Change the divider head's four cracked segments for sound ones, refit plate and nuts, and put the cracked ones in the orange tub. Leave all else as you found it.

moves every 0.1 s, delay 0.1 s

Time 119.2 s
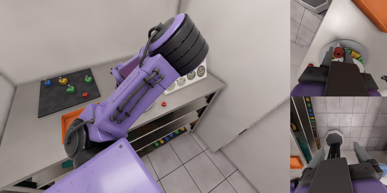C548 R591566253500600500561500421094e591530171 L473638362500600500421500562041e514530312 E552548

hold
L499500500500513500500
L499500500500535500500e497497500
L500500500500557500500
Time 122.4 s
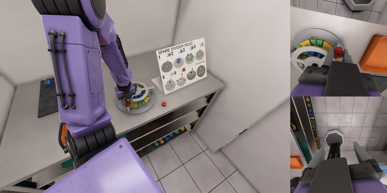C548 R591566253500600500561500421094e591530171 L473638362500600500410500456031e468512318 E552548

L500499500500464500500
L500499500500442500500e529501497
L500499500500430500500
L500499500500427500500
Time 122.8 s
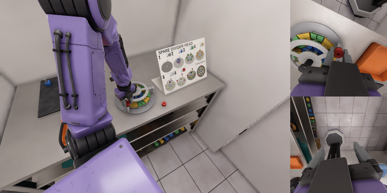C548 R591566253500600500561500421094e591530171 L474638362500600500436500423031e476512317 E552548

L500499500500426500500
L500499500500426500500e536508494
L500499500500426500500
L500499500500427500500
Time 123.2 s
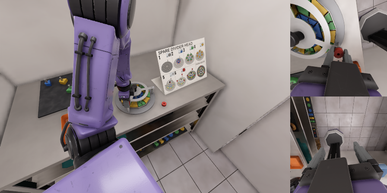C548 R591566253500600500561500421094e592530171 L474638362500600500506500400031e484514316 E552548

L500499499500427500500e534512495
L500499499500426500500
L500499499499426500500
L500499499499426500500e527514495
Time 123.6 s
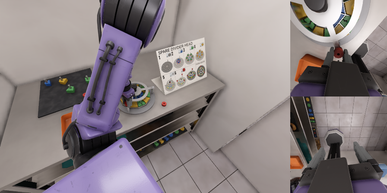C548 R591566253500600500561500421094e592530170 L474639362500600501585500448031e497518314 E552548

L500499499500426500500
L500499499500426500500
L500499499500426500500e521513497
L500499499500426500500
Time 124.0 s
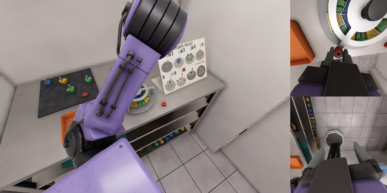C548 R591566253500600500561500421094e591530170 L473638362500600500595500531031e505523312 E552548

L500499499500426500500e518513497
L501499499500426500500
L501499499500426500500e513511497
L501499499500426500500
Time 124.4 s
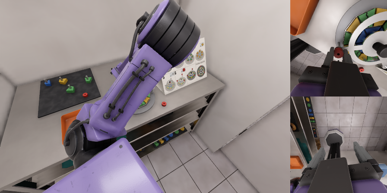C548 R591566253500600500561500421094e591530170 L473638362500600500538500592031e510527312 E552548

L501499500500426500500e511509498
L501499500500426500500
L501499500500426500500e509508498
L501499500500439500500
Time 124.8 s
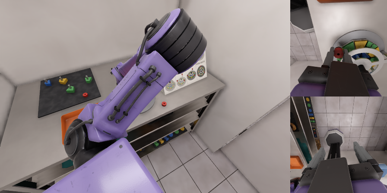C548 R591566253500600500561500421094e592530171 L474638362500600499455500589031e513529311 E552548

L500499500501462500500
L500500500
hold
L500500500500499500500
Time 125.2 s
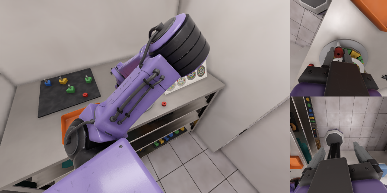C548 R591566253500600500561500421094e591530171 L474638362500600500421500562031e514530311 E552548

hold
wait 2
L500498500
L500497500e496495499
L500495500e494492498
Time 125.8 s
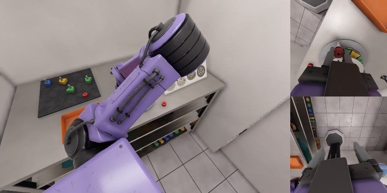C548 R591566253500600500561500421094e591530171 L473638362500600500421500561031e514530311 E552548

L500494500e492490497
L500493499
L500493499
L500494500
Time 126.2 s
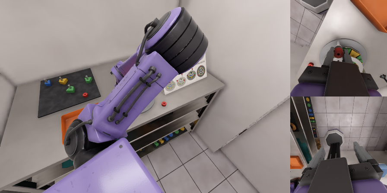C548 R591566253500600500561500421094e591530171 L474636362500600500421500561031e512527310 E552548

L500497500
hold
hold
L495494501500502500500
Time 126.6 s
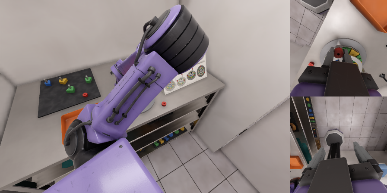C548 R591566253500600500561500421094e591530171 L473635362500600500421500561031e512527309 E552548

L488488503500505500500
L470490507500511500500
L453497511500517500500
L439505515500521500500e466499546
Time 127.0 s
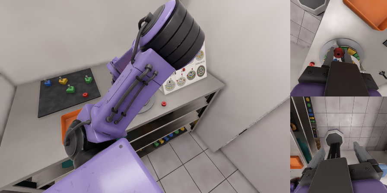C548 R591566253500600500561500421094e591530171 L465632364500600500428500569031e507525314 E552548

L433510517500523500500e461503550
L431513517500524501500
L431513516500525501500
L432513516500525501500
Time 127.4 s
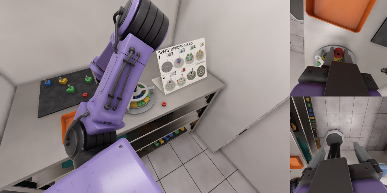C548 R591566253500600500561500421094e592530170 L446635369501600499446501584031e497526326 E552548

L432513516500525501500
L432513516501525501500
L431513516501525501500e447518528
L431513516501525501500
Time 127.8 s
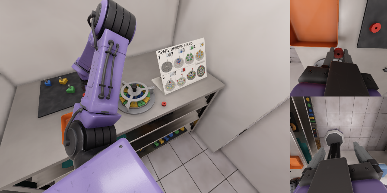C548 R591566253500600500561500421094e592530171 L421640375501600499476501597031e475531341 E552548

L432513516501524501500
L432513517501524501500
L432513517501524501500
L433515517500525501500
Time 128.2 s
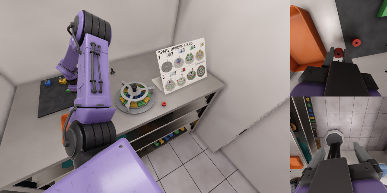C548 R591566253500600500561500421094e591530171 L398644381500600499504500600031e456539348 E552548

L436518516500523501500
L451523512501518500500
L467526508501512500500
L484522505
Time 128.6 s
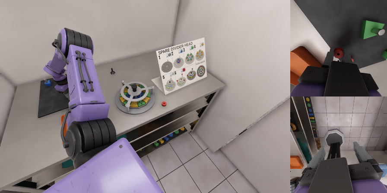C548 R591566253500600500561500421094e592530171 L381652385501600499527501596031e440550350 E552548

L494515503
L500508501
L501504500
hold
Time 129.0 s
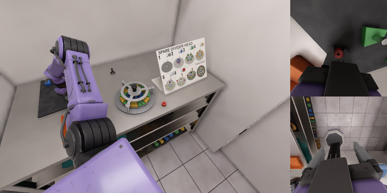C548 R591566253500600500561500421094e591530171 L379656386500600500528500596031e438553350 E552548

L500501500500500500514
hold
hold
hold
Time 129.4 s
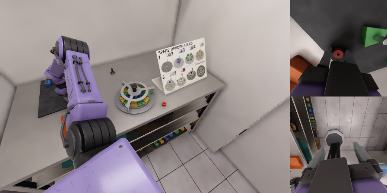C548 R591566253500600500561500421094e591530171 L379656386500600500528500596045e438553350 E552548

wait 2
L500490500
L503481501
L517472507
L534470514500501500503
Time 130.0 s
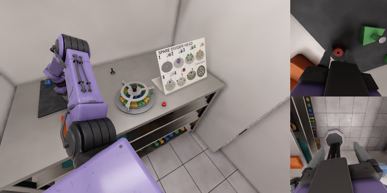C548 R591566253500600500561500421094e592530171 L380651387500600500528500596045e440550350 E552548

L551474521e539477501
L559479524e543480501
L564484525500501500500
L565486525
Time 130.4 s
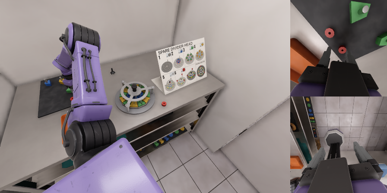C548 R591566253500600500561500421094e591530171 L398643394499600500529500596048e453543350 E552548

L565486522500502500500
L566486518500502499503
L568486513
L569486508
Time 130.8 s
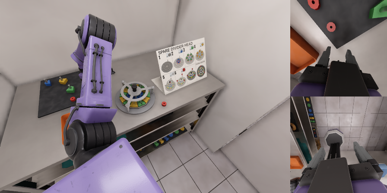C548 R591566253500600500561500421094e591530171 L420639400500600500531500595051e467538348 E552548

L569486503499501500500e544487485
L569486499e545487482
L569486495499502500500e544488479
L569486492500501499504e540487475
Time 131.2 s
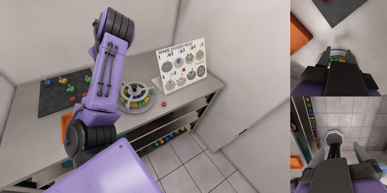C548 R591566253500600500561500421094e591530171 L444634401499600500532500595051e482533342 E552548

L568486488500501499500e538487472
L567486486500501499500e536488470
L566486484e534489468
L563487484e531491468
